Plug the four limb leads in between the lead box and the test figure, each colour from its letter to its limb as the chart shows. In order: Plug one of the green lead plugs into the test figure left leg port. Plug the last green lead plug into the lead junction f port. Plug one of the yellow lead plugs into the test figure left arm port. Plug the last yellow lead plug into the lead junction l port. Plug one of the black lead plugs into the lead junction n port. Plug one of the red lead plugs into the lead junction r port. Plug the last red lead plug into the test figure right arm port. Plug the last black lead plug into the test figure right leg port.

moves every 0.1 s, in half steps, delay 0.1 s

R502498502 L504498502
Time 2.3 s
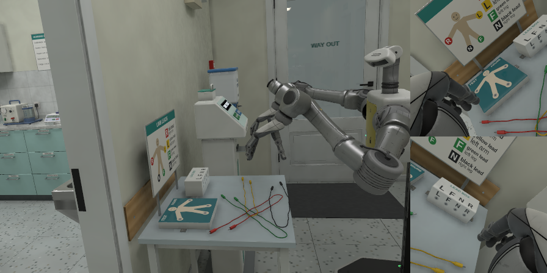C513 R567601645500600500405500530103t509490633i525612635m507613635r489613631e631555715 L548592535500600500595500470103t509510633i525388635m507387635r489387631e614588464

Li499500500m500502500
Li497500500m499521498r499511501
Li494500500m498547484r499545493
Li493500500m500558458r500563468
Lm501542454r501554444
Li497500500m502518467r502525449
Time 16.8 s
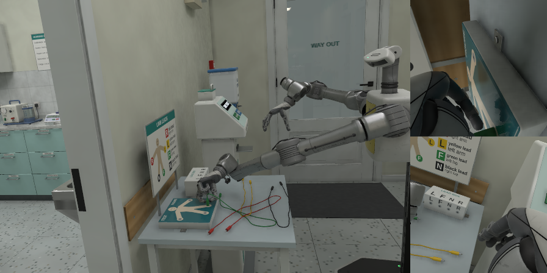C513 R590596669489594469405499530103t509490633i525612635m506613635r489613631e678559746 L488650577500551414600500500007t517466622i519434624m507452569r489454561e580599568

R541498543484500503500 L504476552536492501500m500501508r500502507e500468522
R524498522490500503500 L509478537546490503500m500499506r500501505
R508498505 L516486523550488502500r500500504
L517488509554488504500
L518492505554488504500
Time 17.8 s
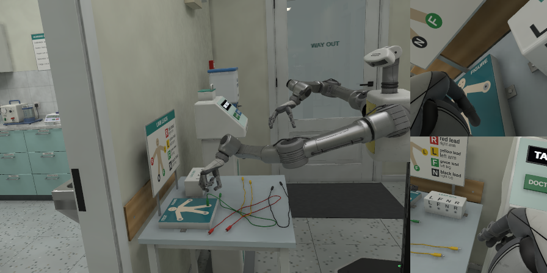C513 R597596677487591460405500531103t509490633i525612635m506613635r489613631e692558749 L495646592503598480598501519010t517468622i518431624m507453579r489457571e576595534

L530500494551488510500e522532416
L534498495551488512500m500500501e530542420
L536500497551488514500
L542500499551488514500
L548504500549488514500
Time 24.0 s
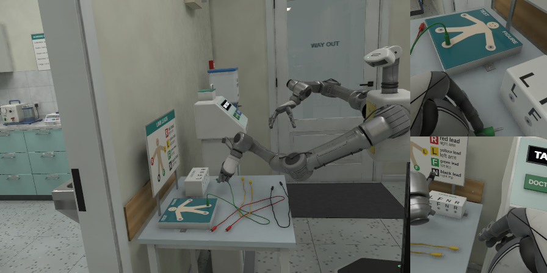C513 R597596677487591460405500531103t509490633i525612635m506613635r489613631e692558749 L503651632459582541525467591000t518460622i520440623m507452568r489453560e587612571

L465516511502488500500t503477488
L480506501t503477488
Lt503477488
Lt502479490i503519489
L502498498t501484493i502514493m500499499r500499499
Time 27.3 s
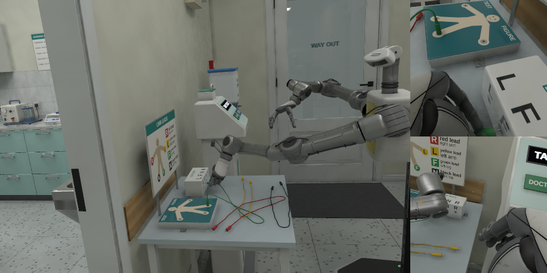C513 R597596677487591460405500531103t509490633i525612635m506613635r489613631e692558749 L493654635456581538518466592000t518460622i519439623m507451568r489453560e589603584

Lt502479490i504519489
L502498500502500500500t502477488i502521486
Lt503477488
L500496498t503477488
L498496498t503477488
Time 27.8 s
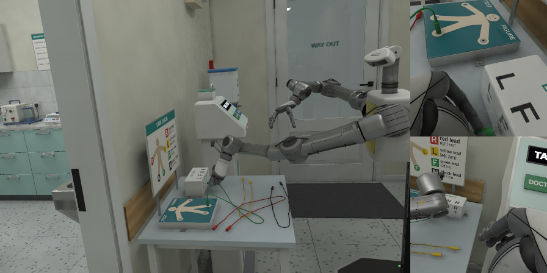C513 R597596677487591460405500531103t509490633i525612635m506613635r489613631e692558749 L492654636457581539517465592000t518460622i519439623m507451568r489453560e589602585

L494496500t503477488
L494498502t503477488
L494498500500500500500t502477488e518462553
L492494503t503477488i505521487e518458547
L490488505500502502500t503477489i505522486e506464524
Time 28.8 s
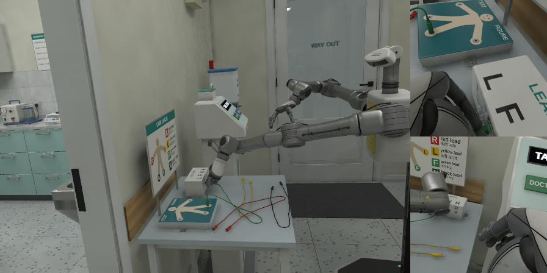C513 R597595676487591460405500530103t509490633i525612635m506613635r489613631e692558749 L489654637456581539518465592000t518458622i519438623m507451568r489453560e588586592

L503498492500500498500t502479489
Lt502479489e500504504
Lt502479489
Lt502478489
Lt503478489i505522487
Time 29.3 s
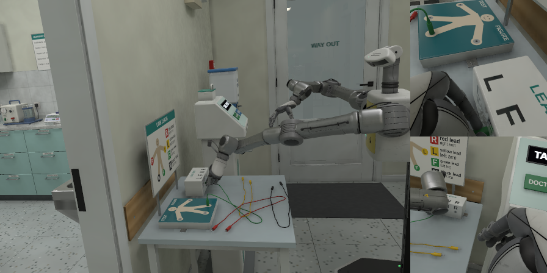C513 R597596677487591460405500531103t509490633i525612635m506613635r489613631e692558749 L489654637457581539517465592000t518459622i519438623m507451568r489453560e588585592

Lt502482491i504518490
L504498496t500493497i501508497
L506498496t500501500i500500501
L506498498i500499500
Lt500501500
Lt500501500i500499499
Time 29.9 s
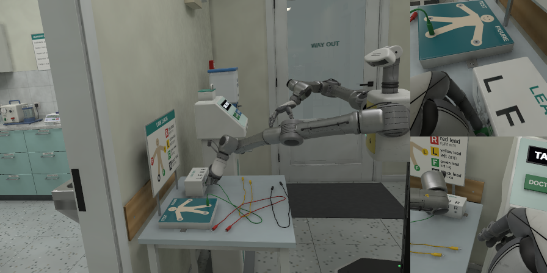C513 R597596677487591460405500531103t509490633i525612635m506613635r489613631e692558749 L488654637457581539517465592000t518460622i519437623m507451568r489453560e588586593

L510494493t500502500
L513476487498502498500t499505500i499496500m500500501
L518456479498508494500t499507500i499494500m500501505r500502505
L518452479493518486500m500502508r500503507
L515462487486528477500i500498500m499502508r500502508
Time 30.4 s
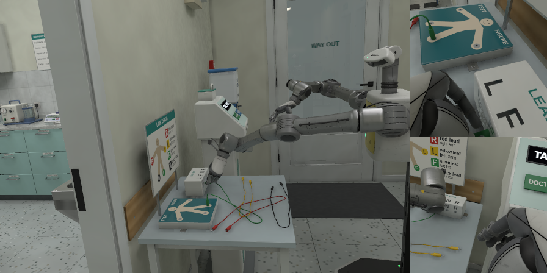C513 R597596677487591460405500531103t509490633i525612635m506613635r489613631e692558749 L490648635460583539520467592008t517465622i518431623m507452571r489455563e581573582

L516484497480538473500m499501507r500501506
L520500501478544478500
L528510494479548484500r500500502
L537512487479550490500m500500502r500500501e479468461
L545510481480550497500e472446442
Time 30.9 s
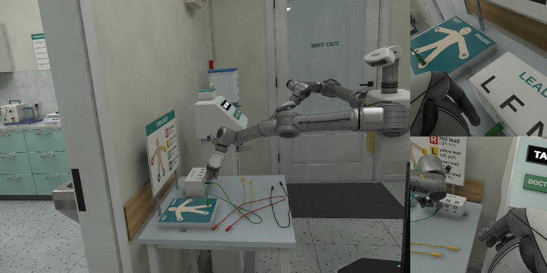C513 R597596677487591460405500531103t509490633i525612635m506613635r489613631e692558749 L496648635490594531548477585009t517467622i518430623m506453579r489456571e580571582

L551508480482550501500e478444441
L557508480484552503500
L559508478486552505500
L560506477491552509500
L562506477495552510500
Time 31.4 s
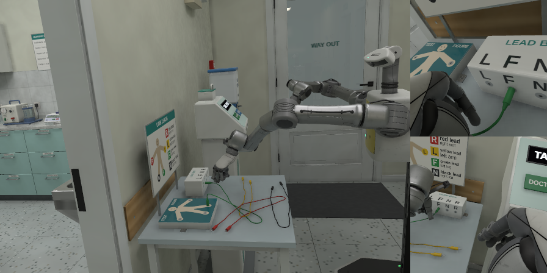C513 R597596677487591460405500531103t509490633i525612635m506613635r489613631e692558749 L509650629498598518582491556009t517468622i518430623m507453580r489457571e575556565

L567504479499554510500
L573502481503554512500
L577500484511550511500
L580498492521548510500e492528394
L577492508533540506500e494552394
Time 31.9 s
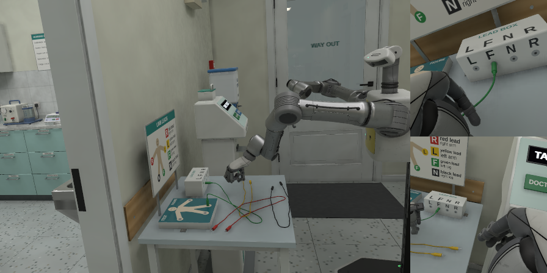C513 R597596677487591460405500530103t509490633i525612635m506613635r489613631e692558749 L528651625495598522599502513009t517468622i518430623m507453580r489457571e573553543

L574490523542530501500e499564406
L561496538546518495500e501578428
L546508547544508493500e502606452
L525520544532502494500e504602476
L513532535520500497500e506592494
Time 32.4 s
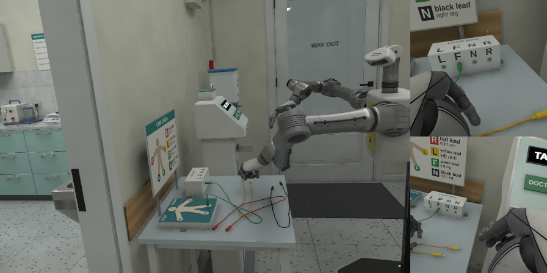C513 R597596677487591460405500531103t509490633i525612635m506613635r489613631e692558749 L544651635502585552600501494009t517468622i518430623m507453580r489457571e573573527

L504522522e504556502
L500510506504500500500
hold
hold
hold
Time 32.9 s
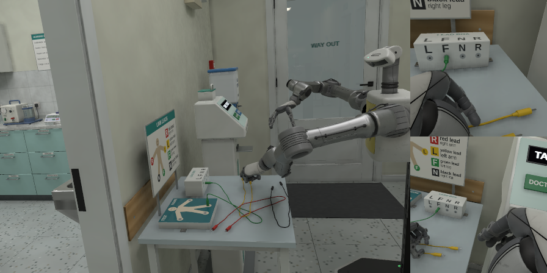C513 R597596677487591460405500531103t509490633i525612635m506613635r489613631e692558749 L545655639504582557600500494009t517468622i518430623m507453580r489457571e574580527

hold
hold
L498500500
hold
hold
hold
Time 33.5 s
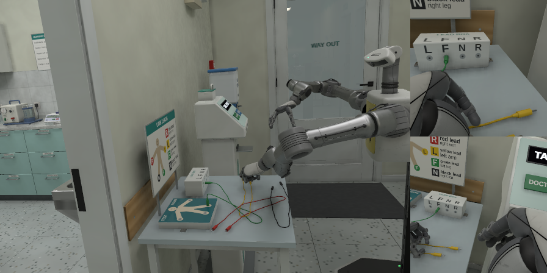C513 R597596677487591460405500531103t509490633i525612635m506613635r489613631e692558749 L544655639504582557600500494009t517468622i518430623m507453580r489457571e574580527

L503500510502490500500t500501500e501524514
L506504524502478500500e502544530
L507512534500472500500e502550550
L507518538500472500500e504554558
L506522532500478500500e509560545
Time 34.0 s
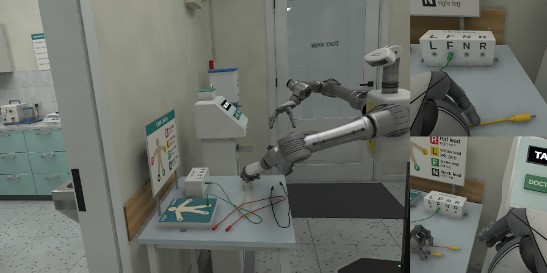C513 R597596677487591460405500531103t509490633i525612635m506613635r489613631e692558749 L545657646494582558599499511010t517468622i518430623m507453580r489457571e574589535

L505526520500486500500e510552533
L503524510500492502500
L502520504t500499500
L502510500t501496501i500504501
L502504498e506520500
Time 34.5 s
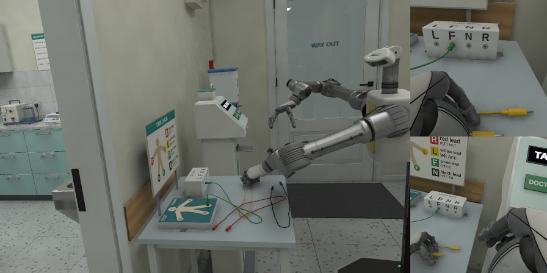C513 R597596677487591460405500531103t509490633i525612635m506613635r489613631e692558749 L545663649490582557598500518009t517467622i518431623m507453580r489457571e576597540

Lt501495500i500504500e508526497
L502500498t501494500i501506500
L500500498e506516500
L500500498t501495500i501505500e504510502
L502502498t500495498i500504498
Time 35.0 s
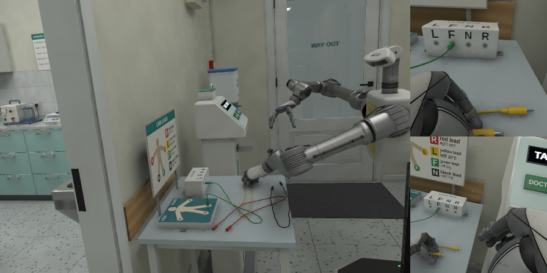C513 R597596677487591460405500531103t509490633i525612635m506613635r489613631e692558749 L545663649490582557598500518000t518461623i519437625m507453580r489457571e578602539

Lt501486494i502513492m500500497r500500498
L502496498t502478490i504521487r500500497
L500490498t503476488i505523486m500500496r500500497
L500478498t502478490i504520489m500500497r500500497
L502468498t502483493i503514493m500500497r500500497
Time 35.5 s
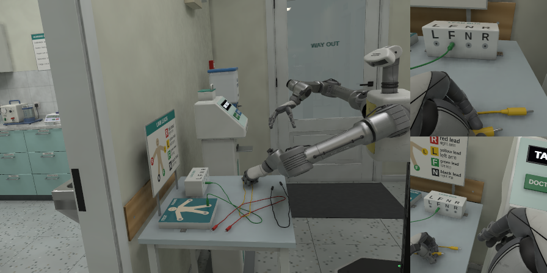C513 R597596677487591460405500531103t509490633i525612635m506613635r489613631e692558749 L545662649490582557598500518000t518459622i519439622m507453576r489456568e577601539

L502460498t501489495i502509496m500500497r500500497
L502462498t501489495m500500497r500499497e492474501
L502476498t501489495m500500497r500499497
Lt501488495m500500497r500499497
hold
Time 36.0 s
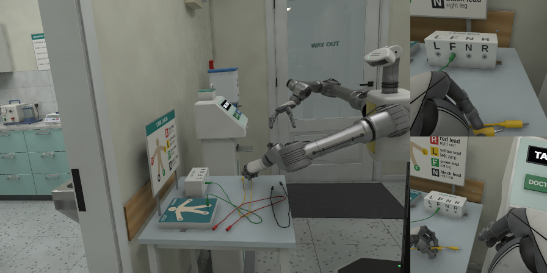C513 R597596677487591460405500531103t509490633i525612635m506613635r489613631e692558749 L545655649490582557598500518000t518460622i520439623m507453571r489455563e576596538

Lt501488495i501509496m500499497r500499498
L498494496498500500500
L485476489488504499500
L468458478478510496500
L449454464466516495500t501487495i501510495m500499499r500499499
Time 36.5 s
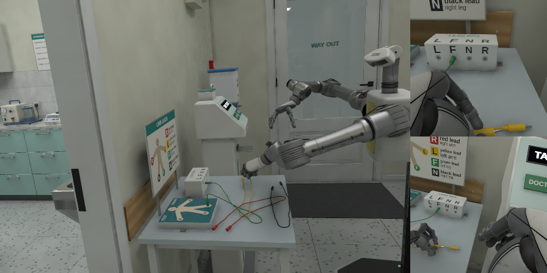C513 R597596677487591460405500531103t509490633i525612635m506613635r489613631e692558749 L542651647492586550599500515000t518460622i520438623m507452568r489454561e574590538

L434462453458520495500t502485493i502513493e484398507
L424468447452520496500t502482492i503515492
L420474446450520498500t502480491i503517491
L420478448448522500500t503478489i503519489
L422480448448522504500t503476487i500521487
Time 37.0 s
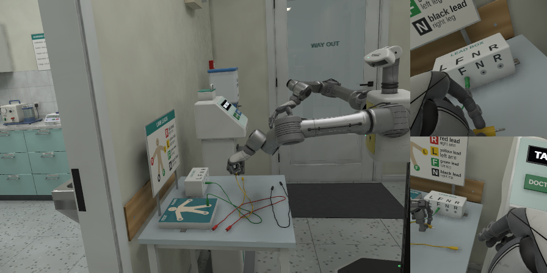C513 R597596677487591460405500531103t509490633i525612635m506613635r489613631e692558749 L523645633501599511600499496000t518459622i522439623m507451568r489453560e572568543

L424480447448522506500t503476487i501521487
L428482447448522508500t503475487i503522487e504474552
L426484447449522510500t504475487e504484558
L426484449451522512500t503475487i504522487e504498556
L426484447451522514500t504475488e506506548
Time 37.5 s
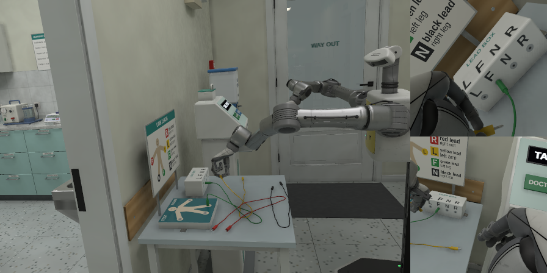C513 R597596677487591460405500531103t509490633i525612635m506613635r489613631e692558749 L502641618493594467597499477000t518459622i520439623m507451568r489453560e573561554

L424486443451522516500t504475487
L419486442451522518500t503475487
L417490440451522520500t504475487
L419496440455522521500t504475487
L423506440458522523500t504475487
